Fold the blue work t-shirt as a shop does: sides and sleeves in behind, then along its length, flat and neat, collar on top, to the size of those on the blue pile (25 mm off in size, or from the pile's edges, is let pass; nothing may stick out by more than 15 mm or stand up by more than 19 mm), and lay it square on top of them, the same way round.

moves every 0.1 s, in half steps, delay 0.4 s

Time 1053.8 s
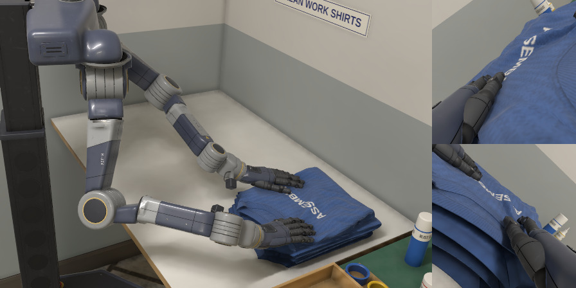C529 R555721511531593519578463550032t555604574i527646591m505655600r482645596l460623585e445686501 L556721570539592506409539487030t556396574i527355595m504346601r482354596l460377585e469663626

Rm500496505 Li500503503r500503503
Ri500497503m500496506r500497503 Li500502503m500503503r500503503
Ri500498502r500497503 Lt500501501i501502503r500502503
Ri500499500m500495505 Lr500502503
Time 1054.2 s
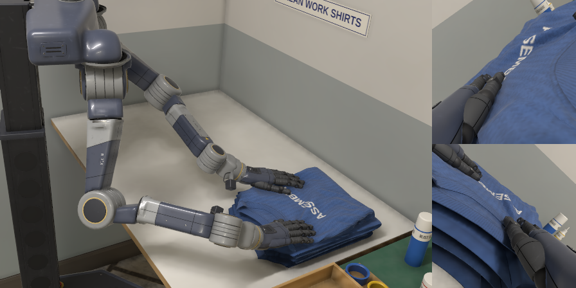C529 R555721512531593520578463550032t555604574i527647593m504655599r482646596l460623585e445686502 L556722570540592506409540487030t556396574i527355595m504345601r482354596l460377585e469663626

Ri500500499m500496504 Li500503503r500502504
Rm500496504 Li500503503
R497502500i500501498r500498502 L496502501
R497494500i500501497 L496494501i500502503m500502503r500501501
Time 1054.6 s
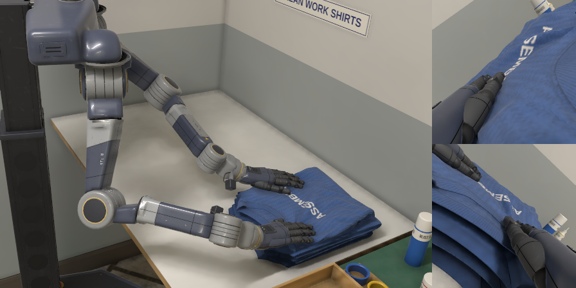C529 R555721512532593520578462549029t555604574i527642599m504654601r482645597l460623585e445686502 L556721570540592506409540487030t555396574i527356596m504346601r482355596l460377585e469663626

R497486500i500502496 L497484503m500502503
R497478500i500503494 L499478501
R496472501 L499472501t500499500m500501501r500500499
R496468501i500502497r500501499 L497468503i500499499m500499498r500499497
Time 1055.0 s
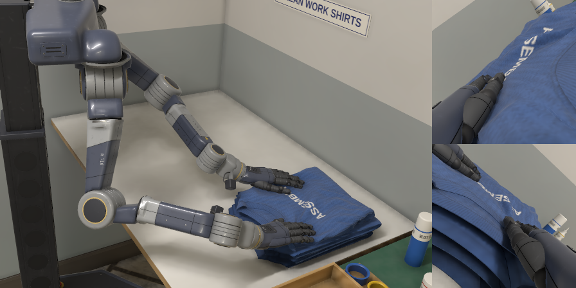C529 R555721512532593520578462549029t555604574i527642599m504654602r482645597l460623585e445686502 L556721570540592506409540487029t555397575i527357597m504347602r482355598l460377585e469663626

R497466500m500502498 L497466503i500498498
R499464501i500501499m500503497e503488480 L497466500t501500500e510486510
R499462501500498500500i500502497 L497464500500502500500t500500499m500499499
R499460499500496500500 L496464501
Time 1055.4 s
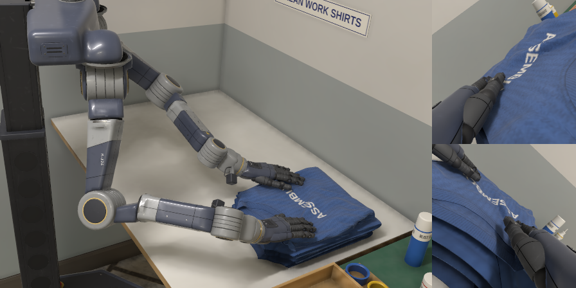C529 R555716512530593520579464550028t555604574i527643598m504650605r482643599l460623585e445685500 L556716570539592506409539487028t556397575i527358599m504348604r483358601l460377585e469662628

R497460497500496500500 L494462500500502500500t499500500
R499458499500496500500 L493462501500502500500t498499500
R500458497499494501500 L492462500499504501500
R500458497499490501500 L492462500500504503500
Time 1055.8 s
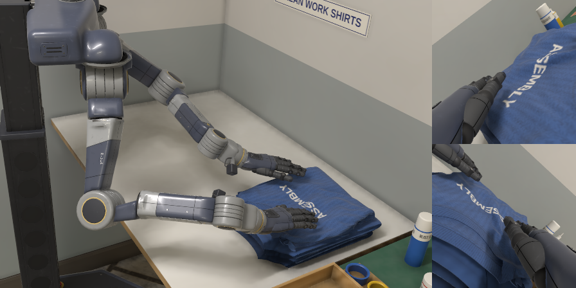C529 R555709511530593520578464551029t555604574i526642599m504653603r482644598l460623585e446684497 L556709570539592506409539488030t557397574i527356597m504347602r483358602l460377585e471660631

R501456499499488501500 L490462501501504504500t501500500
R501456499499488501500 L487462498500506506500t501500500
R501456499499488501500 L486460497498506504500e510484513
R501458499497488503500 L483462497498506504500t501500500
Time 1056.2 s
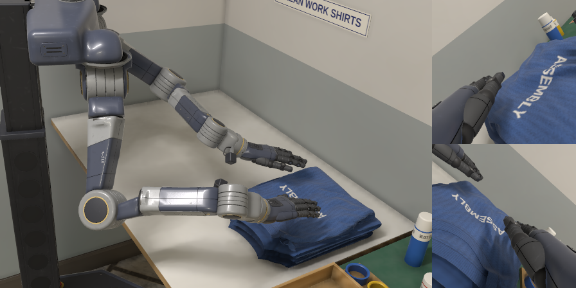C529 R555700510528594520576465554028t555604574i526641600m504653602r482644598l460623585e448681493 L555701570538592504408538489029t555396574i527356597m504347602r483358602l460377585e472659634

R503458497497490503500e524466470 L479462495500506506500
R503456497499490501500 L479462495500506506500t499500500
R502456496499488501500 L478464494501506504500t497499500
R501458499499488501500 L476464495501506504500
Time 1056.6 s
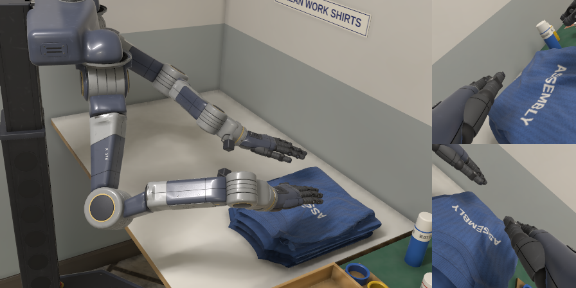C529 R556691510525594522571467562028t555604574i526641600m504653602r482644598l460623585e453675487 L552693569535594503407535493029t556396574i527356597m504347602r483358602l460377585e473657636

R503460497497490503500 L475464494500506506500t496499500
R504462499497490503500 L473466492498504504500t501500500
R503462497499490501500 L472470493500504503500
R501464499499490501500 L472470493501506504500
